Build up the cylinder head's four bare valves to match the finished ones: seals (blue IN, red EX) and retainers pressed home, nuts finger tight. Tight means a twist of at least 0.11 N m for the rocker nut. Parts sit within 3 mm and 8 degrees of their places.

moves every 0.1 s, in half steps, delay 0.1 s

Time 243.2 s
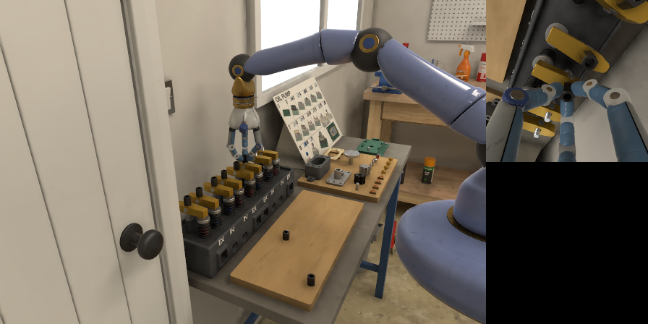C524 R498606500500600500415500552013t500486645i514508646m489507645e572529466

Rt500498500i501501499m498501500
Rt500494500i504502499m494503500
Rt500494501i505503500m493504501
Rt500495501i505504500
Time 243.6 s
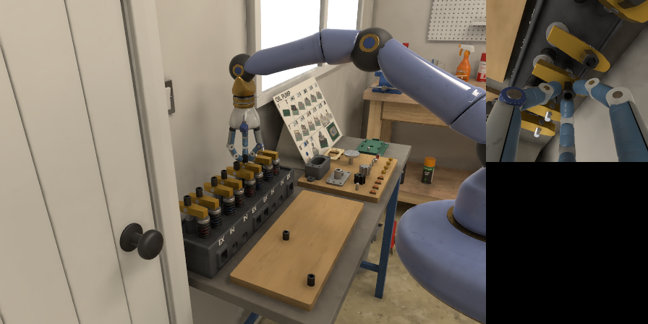C524 R499606500500600500415500552017t500483646i516509646m487508645e572529466

Rt500497501i503502501m496502501
R496498498
R478496499
R462494500
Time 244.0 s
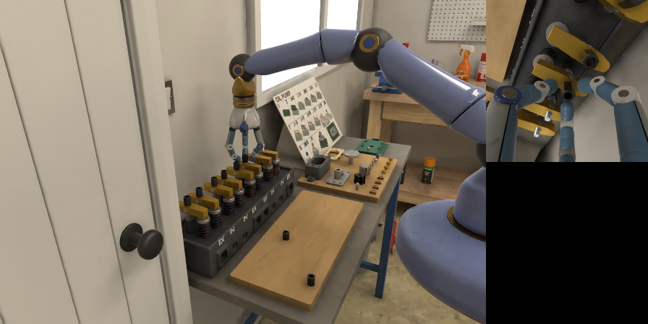C524 R498605500500600500414500552029t500478647i520512647m481511646e570531466

R462498502
R472500505
R482500516t500506498
R493500525t500507497
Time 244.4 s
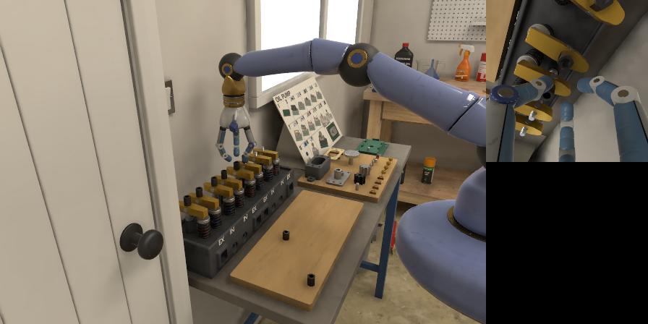C524 R491605500500600500414500552033t500472648i520512647m481511646e564538464

R506500532t500508497
R516500534t500507498
R526500535
R534500534t500509497
